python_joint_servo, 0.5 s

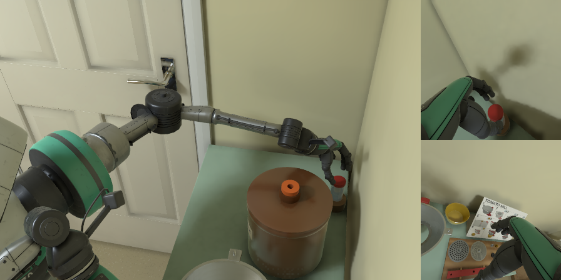R joints 130 21 -81 105 -94 98 -97, 429 37 396, 0 0 -100, 100 0 0, 96, tips 15 -12 123, 21 106 124, 4 106 125, -13 107 122, -28 104 102. L joints -44 76 53 81 49 -54 87, 426 756 136, 41 1 -91, -5 -100 -3, 50, tips 16 -14 125, 23 -79 126, 6 -79 125, -10 -41 66, -21 -39 59. Torso joints 212. Base. Camera 774 -119 1109, -50 54 -68, 76 64 -5
right.servo_j([2.267, 0.361, -1.409, 1.832, -1.643, 1.716, -1.685])
right.gripper.move(0.096)
right.move_thumb(0.015, -0.012, 0.123)
right.move_index(0.021, 0.106, 0.124)
right.move_middle(0.004, 0.106, 0.125)
right.move_ring(-0.013, 0.107, 0.122)
right.move_little(-0.028, 0.104, 0.102)
left.servo_j([-0.768, 1.327, 0.918, 1.411, 0.849, -0.947, 1.511])
left.gripper.move(0.050)
left.move_thumb(0.016, -0.014, 0.125)
left.move_index(0.023, -0.079, 0.126)
left.move_middle(0.006, -0.079, 0.125)
left.move_ring(-0.010, -0.041, 0.066)
left.move_little(-0.021, -0.039, 0.059)
torso.move(0.212)
base.move(0.000, 0.000, 0.000)

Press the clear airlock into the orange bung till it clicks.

left.servo_j([-0.775, 1.361, 0.790, 1.363, 0.842, -0.835, 1.599])
left.gripper.move(0.033)
left.move_thumb(0.015, -0.022, 0.125)
left.move_index(0.023, -0.068, 0.126)
left.move_middle(0.006, -0.069, 0.125)
left.move_little(-0.022, -0.039, 0.059)
